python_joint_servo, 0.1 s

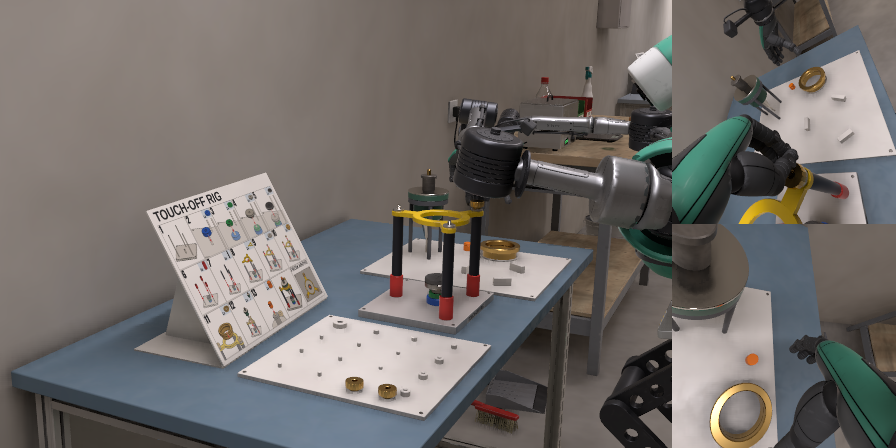R joints 112 66 -103 77 -98 77 -134, 564 -455 120, -27 18 -94, 78 -53 -33, 96, tips 15 -25 116, 21 119 116, 4 120 117, -12 120 114, -28 115 94. L joints 110 26 -87 98 94 -60 10, 483 -84 213, 1 1 -100, -43 90 0, 0, tips 31 -58 115, 23 -58 125, 6 -50 122, -10 -43 56, -22 -42 51. Torso joints 224. Base. Camera -88 1592 587, 46 -86 -24, -88 -47 1
right.servo_j([1.948, 1.148, -1.803, 1.343, -1.702, 1.352, -2.334])
right.gripper.move(0.096)
right.move_thumb(0.015, -0.025, 0.116)
right.move_index(0.021, 0.119, 0.116)
right.move_middle(0.004, 0.120, 0.117)
right.move_ring(-0.012, 0.120, 0.114)
right.move_little(-0.028, 0.115, 0.094)
left.servo_j([1.914, 0.449, -1.517, 1.708, 1.643, -1.044, 0.176])
left.gripper.move(0.000)
left.move_thumb(0.031, -0.058, 0.115)
left.move_index(0.023, -0.058, 0.125)
left.move_middle(0.006, -0.050, 0.122)
left.move_ring(-0.010, -0.043, 0.056)
left.move_little(-0.022, -0.042, 0.051)
torso.move(0.224)
base.move(0.000, 0.000, 0.000)

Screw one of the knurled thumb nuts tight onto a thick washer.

right.servo_j([1.955, 1.156, -1.802, 1.362, -1.708, 1.357, -2.324])
right.move_thumb(0.015, -0.025, 0.115)
right.move_middle(0.004, 0.119, 0.118)
right.move_little(-0.029, 0.116, 0.094)
left.servo_j([1.850, 0.446, -1.450, 1.652, 1.780, -1.097, -0.138])
left.move_thumb(0.022, -0.078, 0.101)
left.move_index(0.018, -0.033, 0.113)
left.move_middle(0.005, -0.033, 0.112)
left.move_little(-0.021, -0.042, 0.051)
